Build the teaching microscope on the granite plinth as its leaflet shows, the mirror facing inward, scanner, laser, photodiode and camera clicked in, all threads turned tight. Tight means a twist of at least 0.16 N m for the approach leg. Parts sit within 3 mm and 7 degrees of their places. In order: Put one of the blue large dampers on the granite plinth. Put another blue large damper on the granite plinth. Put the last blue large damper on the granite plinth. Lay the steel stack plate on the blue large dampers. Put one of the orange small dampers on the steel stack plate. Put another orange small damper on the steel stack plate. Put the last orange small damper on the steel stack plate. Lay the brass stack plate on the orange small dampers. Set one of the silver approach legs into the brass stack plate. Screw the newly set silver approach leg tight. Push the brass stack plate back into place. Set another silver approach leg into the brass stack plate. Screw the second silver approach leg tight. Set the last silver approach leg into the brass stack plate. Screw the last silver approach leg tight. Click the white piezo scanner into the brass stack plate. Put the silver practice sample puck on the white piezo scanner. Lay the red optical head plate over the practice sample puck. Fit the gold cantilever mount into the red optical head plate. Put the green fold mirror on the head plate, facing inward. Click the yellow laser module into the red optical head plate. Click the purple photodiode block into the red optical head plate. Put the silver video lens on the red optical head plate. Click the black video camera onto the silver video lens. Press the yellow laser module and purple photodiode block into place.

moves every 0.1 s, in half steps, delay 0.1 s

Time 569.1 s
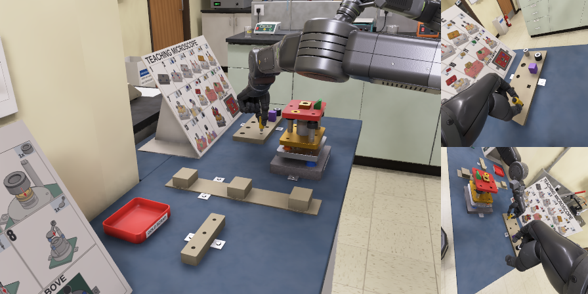C523 R579559540500600500407500462020t515522624i516571625m506543574r490540566l478539559e674530565 L526593516516599507538500407004t515468624i516442626m506456570r490460562l479460556e543529415

L512406462e496436459
L515408444m500500497r500499497l500499498e496430444
L519418429e497434428
L523430416t502488497m500500497r500499498l500499498
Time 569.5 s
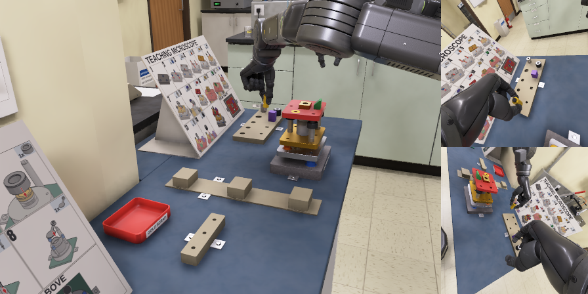C523 R579559540500600500407500462020t515522624i516571625m506543574r490540566l478539559e674530565 L528574508516599507538501407004t515468624i516443626m506456567r490460559l478460553e542516406

L523444406
L525450402m500500497r500499498l500499498
L527458399e508468403
L529464397e515470401
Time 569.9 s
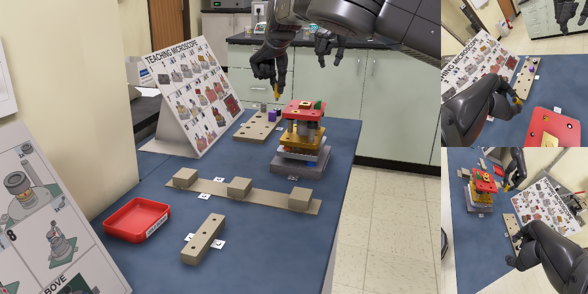C523 R579559540500600500407500462020t515522624i516571625m506543574r490540566l478539559e674530565 L533563488515599507538501407004t515468624i516442626m506456564r490459557l478459551e542506387

L529468397m500499500r500498499e517480401
L525480410e515494413
L519498429e511504435
L511514454e506508460
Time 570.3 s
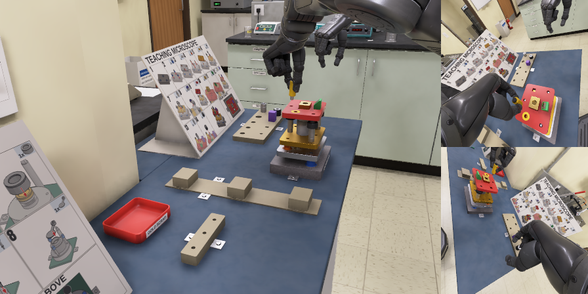C523 R579559540500600500407500462020t515522624i516571625m506543574r490540566l478539559e674530565 L539557469515599507538501407004t515468624i516442626m506455563r490457556l478458551e545501366

L505518476e501508480
L501516490e500506494
hold
hold
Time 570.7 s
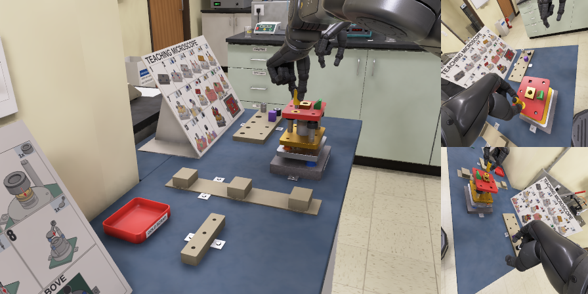C523 R579559540500600500407500462020t515522624i516571625m506543574r490540566l478539559e674530565 L540561464516598507538500407004t515468624i516442626m506455563r490457556l478458551e546503360

hold
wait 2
L500500494
hold
hold
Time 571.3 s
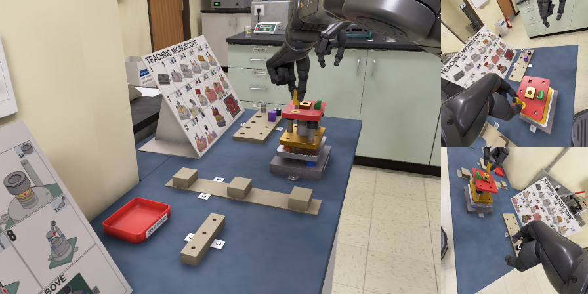C523 R579559540500600500407500462020t515522624i516571625m506543574r490540566l478539559e674530565 L540561464516598506538500407004t515468624i516442626m506455563r490457556l478458551e546503360

hold
L498502499498500499500
L497504500497500497500
L498506499
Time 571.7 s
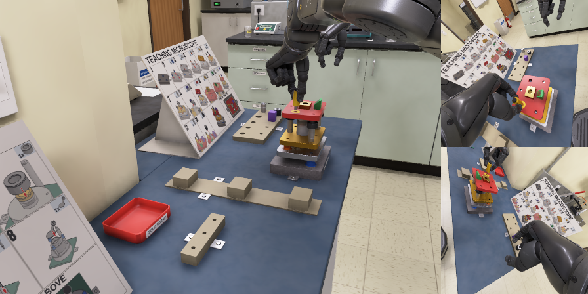C523 R579559540500600500407500462020t515522624i516571625m506543574r490540566l478539559e674530565 L540562464517598506538499407004t515468624i516442626m506455563r490457556l478458551e546503360

L500506497
L501508496
L503508497
hold
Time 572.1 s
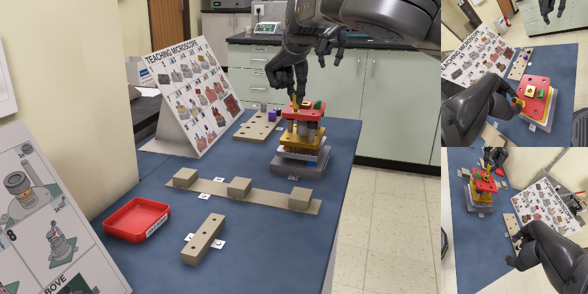C523 R579559540500600500407500462020t515522624i516571625m506543574r490540566l478539559e674530565 L539563464517598505538498407004t516468624i516442626m506455563r490457556l478458551e545504361

L500504497
hold
hold
Ri499501500
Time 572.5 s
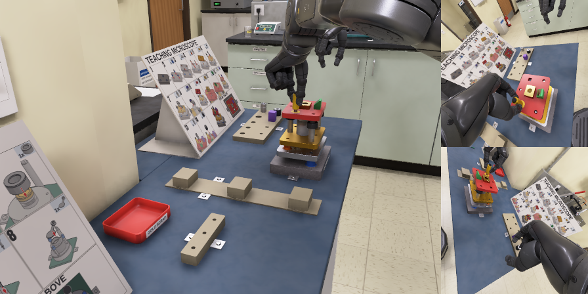C523 R579559540500600500407500462020t515522624i516571625m506543574r490540566l478539559e674530565 L539564464517598505538498407004t516468624i516442626m506455563r490457556l478458551e545504361

Rt500496501i500506501m500500504
Rt500486502i501517502m499504522
Rt500474500i504526500m498527543
Rt500471498i506524499m499552546
Rt500478497i506518497m499554529
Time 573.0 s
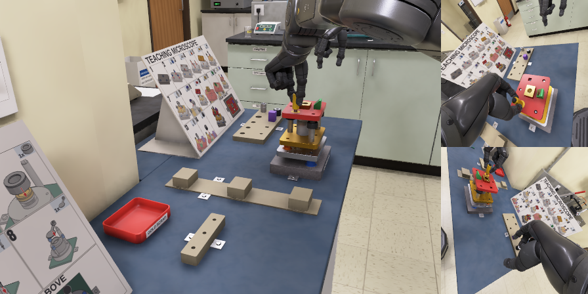C523 R579559540500600500407500462042t515510626i517587627m505547597r490540566l478539559e674531565 L539564464517598505538498407004t516468624i516442626m506455563r490457556l478458551e545504361

Ri505510498m502540509
Rm502519500
hold
R498500499500502500500t500502501i500497501m501497500
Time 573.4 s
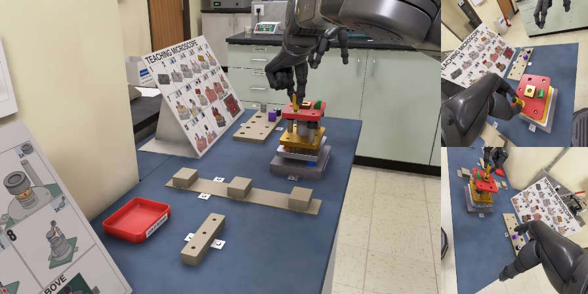C523 R579559540500600500407500462096t515489623i523605625m506603626r490540566l478539559e674531565 L539564464517598505538498407004t516468624i516442626m506455563r490457556l478458551e545504361

R487508499498508499500t500508501i500491501m500489500
R472518502494514498500t500511501i500486501m500489500
R454532505490524496500t500513501i500489500m500489500e472488502
R439542506487532497500i500490500m500489500
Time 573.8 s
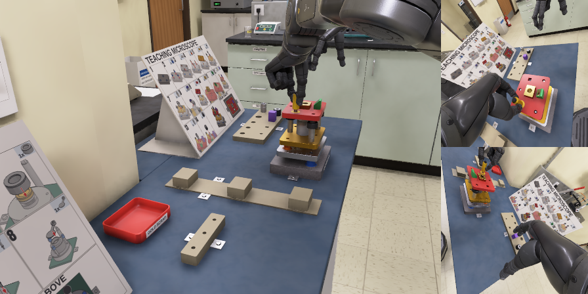C523 R576561540501600498406500467088t515494624i523596626m506596626r490540566l478539559e672530566 L540564464517598505538499407004t516468624i516442626m506455563r490457556l478458551e545504361

R428548506486540498500i500489500m500488500
R424554508484542500500t500503498i500489500m500488500
R423556509483544501500t500507499i500490500m500488500
R423558509483544501500t500510500i500490500m500493500
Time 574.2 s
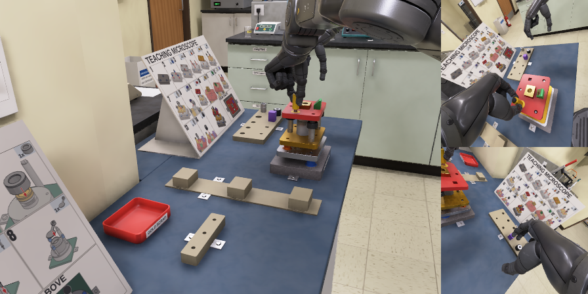C523 R562571542501599487400500493064t515504625i523583626m506583626r490540566l478539559e662529566 L539564464517598505538498407004t516468624i516442626m506455563r490457556l478458551e545504361

R424556508485544502500t500511500i500495500m500494500
R428554506485542505500t500511500i500495500m500496500
R439548506488536505500t500501500
R456542504490528505500t500504499i500495499m500495499r500500498l501501499e463504494 Lt502488496i501511496
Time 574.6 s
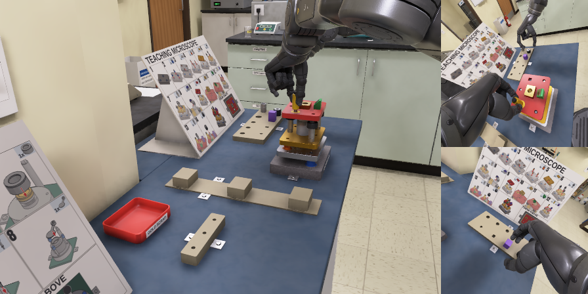C523 R545584544494597475403501525043t515516625i523574626m506574626r490540566l478539559e649531566 L539564464517598505538498407004t516468624i516442626m506455563r490457556l478458551e545504361

R473532503495518503500t500502500i500499500m500500499r500500501l501501501e477504496
R486522501497510503500i500499500m500499500r500500501
R496512499t500507499i500498499m500498499r500500499l500500499
R500502497t500501500i500501500m500501500r501500500l500499500
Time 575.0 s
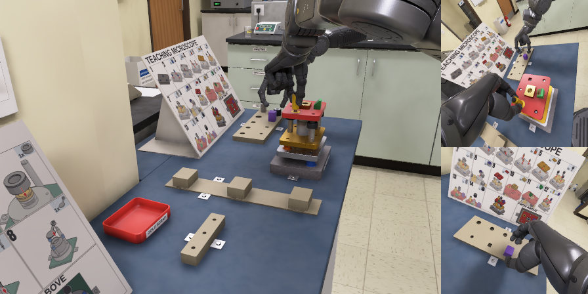C523 R538592545489595471408501538037t515519624i523571626m506571625r490540566l479539560e643532565 L539564464517598505538498407004t516467624i516442626m506455563r490457556l478458551e545504361

Rt500501500r501500500
Rr500500501l500500501
R500500497
R498516499500502500500
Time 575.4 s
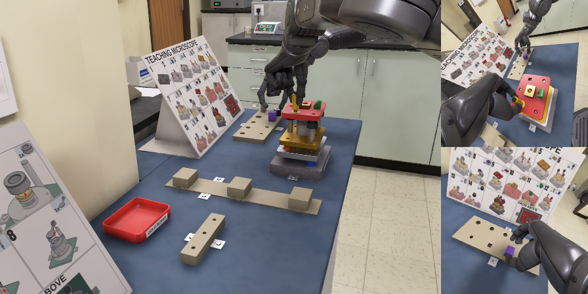C523 R538592544488595471408500539036t515521624i523572625m506572625r491540566l479539559e643533565 L539564464517598505538498407004t516467624i516442626m506455563r490457556l478458551e545504361

R500532500
R501532498502502501500
R500520497
R501508496
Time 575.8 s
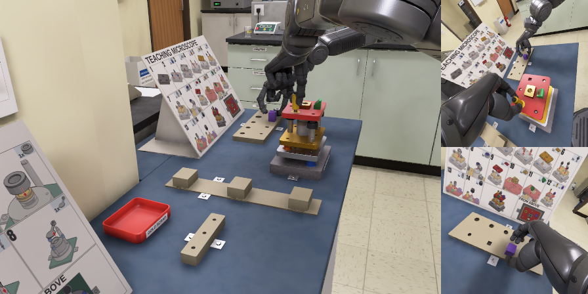C523 R538598545488595472408500540036t515521624i523572625m506572625r490540566l479539560e642535565 L539564464517598505538498407004t517467624i516442626m506455563r490457556l478458551e545504361

hold
Lt500489497
hold
Rt500503500i500497500m500498501
R501498498t500505500i500495500m500496501
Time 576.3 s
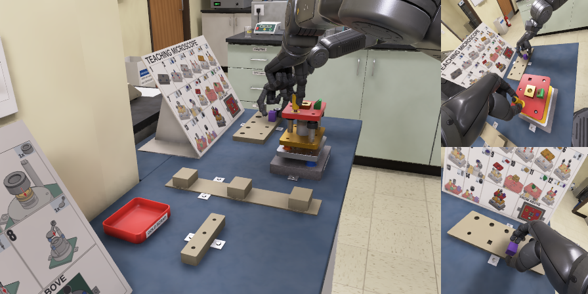C523 R538599544487595472408500540036t515521624i523572625m506572625r490540566l479539560e642535565 L539564464517598505538498407004t516467624i516442626m506455563r490457556l478458551e545504361

R501500498t500505500i500495500
Rt500505500i500495500m500494500
Rt500504500i500495500m500494500
Rt500504500i500495500m500494500
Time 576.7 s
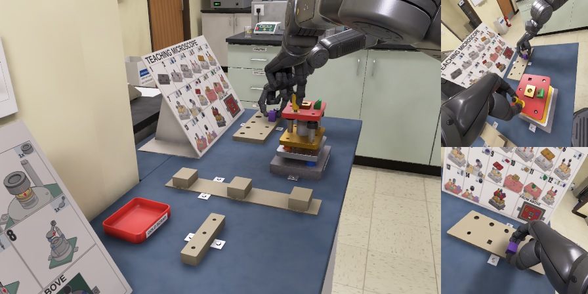C523 R538599545487595472408500540025t515527624i523566626m506567626r490540566l479539560e642535565 L539564464517598505538498407004t516467624i516442626m506455563r490457556l478458551e545504361

Rt500504500i500494500m500494500
Rt500499500i500494500m500499499
Rt500503499i500498499m500497498
Rt501509497i499497498m500496497r500500497l500500498
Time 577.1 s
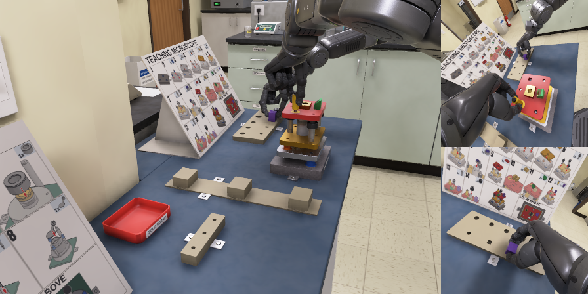C523 R538599545487595472408499540020t515527625i524562626m506563626r490540566l479539560e642535565 L539564464517598505538498407004t516467624i516442626m506455563r490457556l478458551e545504361

R500496497t501511497l501500497
R501484496i499496499m500496499r500500497
R501470490t500508498r500500497l501501497
R506460468r500500497
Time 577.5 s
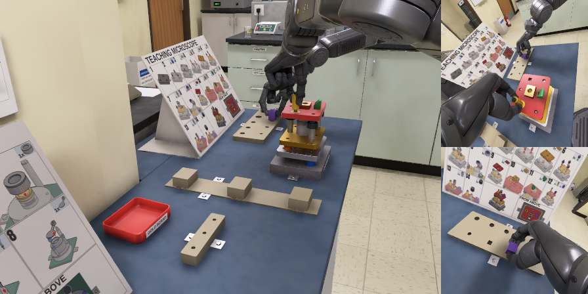C523 R538598544487595472408500540018t515530624i523563625m507563625r490540563l479539557e642535565 L539564464517598505538498407004t516467624i516442626m506455563r490457556l478458551e545504361

R510454443l500500498e498478499
R512444423r500500497l500500498e493470496
R513438413
R515434407r500501497l500501498 Lt499489497i502512496
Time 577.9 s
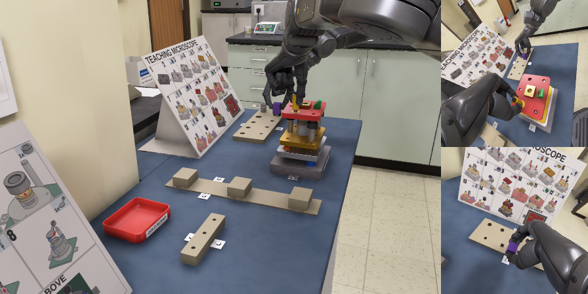C523 R540588532487595472408499540018t515529624i523562626m507563625r490540560l479540554e642531564 L539564464517598505538498407004t516467624i516442626m506455563r490457556l478458551e545504361

R515438407498498499500
R515436407
R515436407t501508498r499501498l500501498e466462484 Le500500500
R514436408e460458479
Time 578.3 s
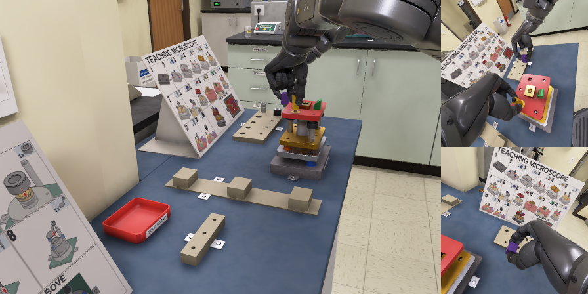C523 R543574512487595472408500540018t515529624i523562626m507563625r490541558l479541552e638525563 L539564464517598505538498407004t515467624i516442626m506455563r490457556l478458551e545504361

R515438410e459456474
R515440410r500502499e457454470
R514448414
R510464424500498500500
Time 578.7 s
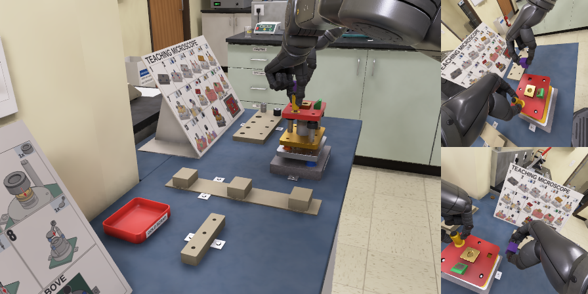C523 R546562494487595472408500540018t515529624i523562626m507563625r490542556l478542551e629516557 L539564464517598505538498407004t515467624i516442626m506455563r490457556l478458551e545504361

R512486441
R507504464
R505512486
R504512495
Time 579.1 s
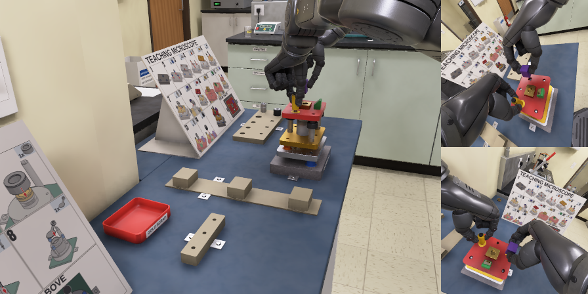C523 R548560483488595472408500539018t515529624i523562626m507563625r490543556l478542551e622511552 L539564464517598505538498407004t515467624i516442626m506455563r490457556l478458551e545504361

hold
hold
hold
hold
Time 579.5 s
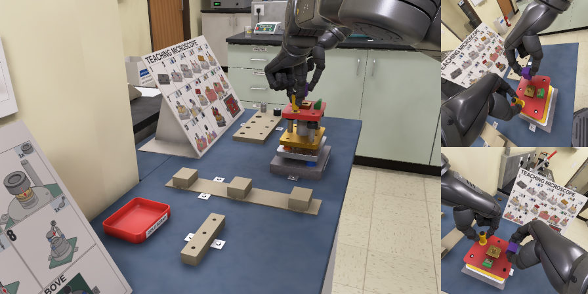C523 R548561483488595472408500539018t515529624i523562626m507563625r490543556l478542551e622512552 L539564464517598505538498407004t515467624i516442626m506455563r490457556l478458551e545504361

hold
R502498501
hold
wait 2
R501502498499502502500
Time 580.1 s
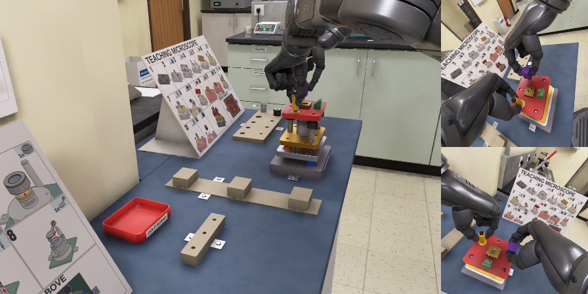C523 R548561483488595472408500539018t515529624i523562626m507563625r490543556l478542551e622512553 L539564464517598505538498407004t515467624i516442626m506455563r490457556l478458551e545504361

R501504498
R503506500497502500500
R503506500
R501506498
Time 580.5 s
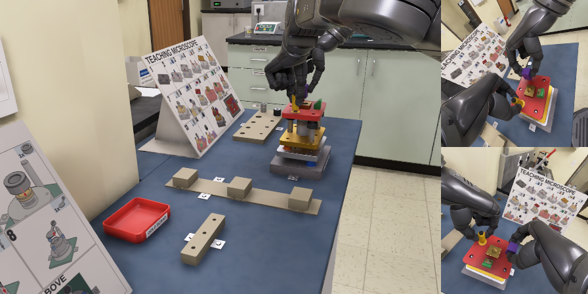C523 R548563483487595470408500540018t515529624i523562626m507563625r490543556l478542551e622513553 L539564464517598505538498407004t515467624i516442626m506455563r490457556l478458551e545504361

R501506498
R501508498 Lt502489496
R503510500
R501508498
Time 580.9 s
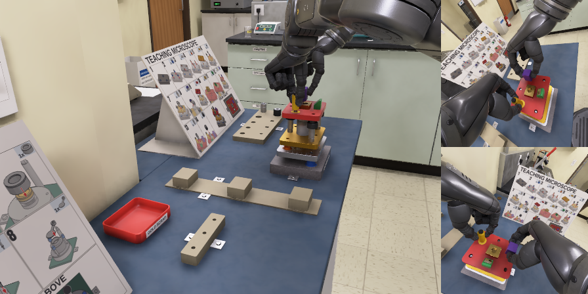C523 R548565483487595470408500540018t515529624i523562626m507563625r490543556l478542551e621514553 L539564464517598505538498407004t515467624i516442626m506455563r490457556l478458551e545504361

hold
hold
hold
R501500498t501516496i499491497m499492497r500500501l500500501 Lt502481494i504520492m500501501r499500501l501500501
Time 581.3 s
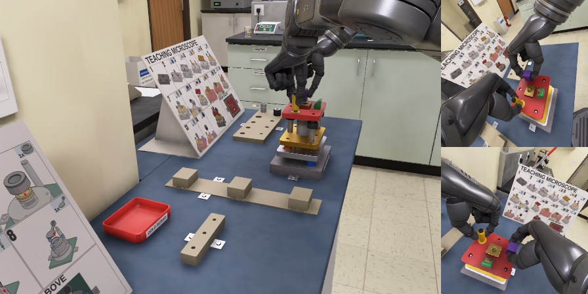C523 R548565483487595470408500540018t515529624i523562626m507563625r490543556l478542551e621515553 L539564464517598505538498407004t515467624i516442626m506455563r490457556l478458551e545504361

Rt503527490i498486494m499487494r500499502 L501502498t503470487i506530485
Rt504532487i498483494m499484493r500500501 L501504498t503468486i505532483
R503502500t504532486i498483494 L501506498t504469486m500500499
Rr500501499l501500499 L501508498t507469486r500500499l500500499
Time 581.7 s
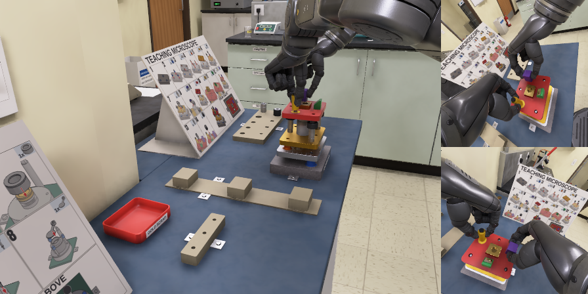C523 R548565483487595470408500540016t516530624i524561625m507562625r490543557l478542552e621515553 L539564464517598505538499407002t513466623i517443626m506456564r489457557l478458552e545504361

R501502498 L503510497
R501506498m498484493 L503514497
R501510498e500498500 L501518498
R501514498 L501520498
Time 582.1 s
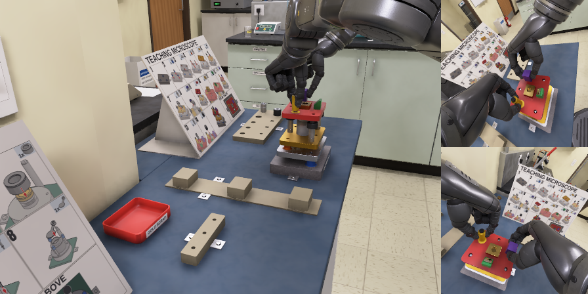C523 R548566483487595470408500540016t516531624i525562625m507562625r490543556l478541551e621515553 L539565464517598506538499407002t514466623i517442626m506455563r490457556l478458551e545504361

R501518498501500498500 L500520497
R501522498 L500518497
R501524498
L498520499
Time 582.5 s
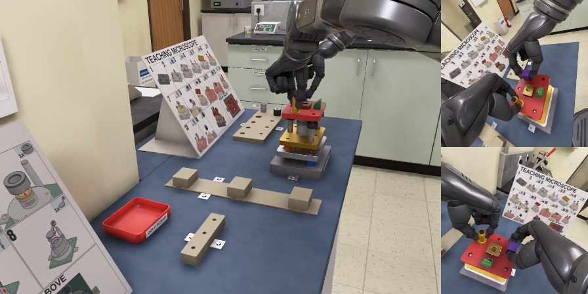C523 R548566483485594471409498540016t516531624i525562625m506562625r490543556l478541551e621515553 L540566464517598506538500407002t514466623i517442626m506455563r490457556l478458551e545505361

L498518499
R500516500 L500514497t505469486i506532482
R500510500 L500508497
R500506500 L498506499
R501504498 L497504497
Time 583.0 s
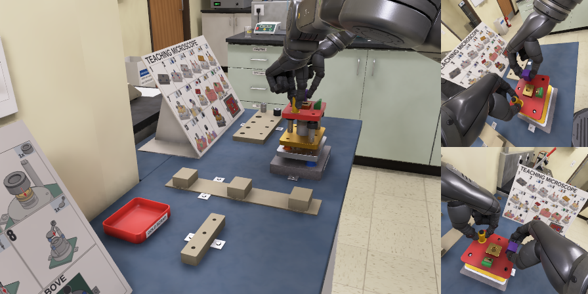C523 R548566483486595471408499540016t516531624i525562625m506562625r490543556l478541551e621515553 L540566464517598506538499407002t514466623i516443625m506455563r490457556l478458551e545505361

R501502498 L500502497
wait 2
Rt502529488i497485494m499485493 Lt505472488i506529485
Rt501522492i497489496m499488495 Lt504479492i504523490
R501502498t501518495i498491497m499490496 L500502497t503483494i503519492
Rt501515496i498492498m499492497 Lt503486496i503516494
R503498500t501513497i499494498m500493498 L500498497t503488497i503514495
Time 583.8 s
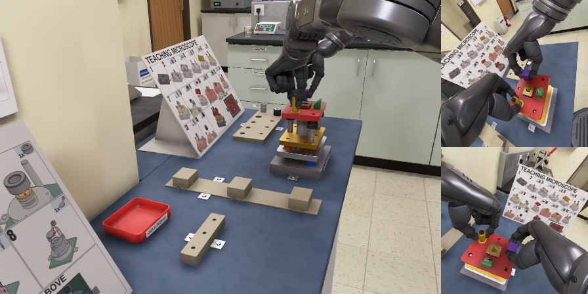C523 R548566483487595471408500540017t516530624i524562625m506562625r490543556l478541551e621515553 L540566464517598505537499407003t514467623i516442626m506455563r490457556l478458551e545505361

R503496500t501511497i499495498m500494498 L500496497t503490497i502512496
R501494498t501510497m500495498 L500494497t502491497i501511496
R501492498i499495499 L500492497t502491498i501510497
Rt501509498i499496499 L501492498t501492498i501510497
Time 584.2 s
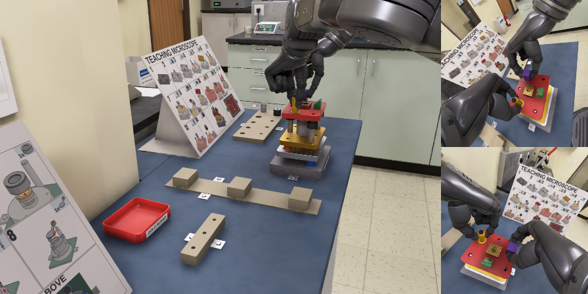C523 R548565483487595471408500540018t516529624i524562625m506562626r490543556l478541551e621514553 L539565464517598505537498407004t514468624i516442626m506455563r490457556l478458551e545505361

Rm500496498 Lt502492498i501509497
R503494500t501509498
Rt501509498i500497499 L501496498
Lt502493498
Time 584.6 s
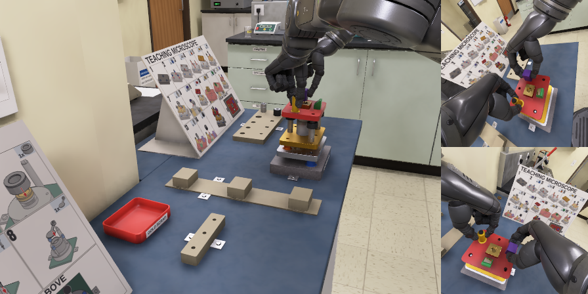C523 R548565483487595471408500540018t515529625i523562625m507562625r490543556l478541551e621514553 L539565464517598505537498407004t514468624i516442626m506455563r490457556l478458551e545505361

Rl500500501 Li501508497m500500501r500500501l500500501
Rt501508498 L501496498
R502494501r500499501 L501494498i501508498
hold
R501494498 L501494498
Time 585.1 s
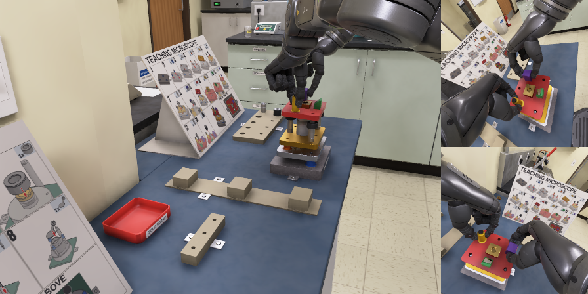C523 R548565483487595471408500540018t516529625i524562625m507562625r490543557l478542552e621514553 L539564464517598505537498407004t514468624i516442626m506455564r490457557l478458552e545505361

R501496498
hold
hold
R503502500 L501492498
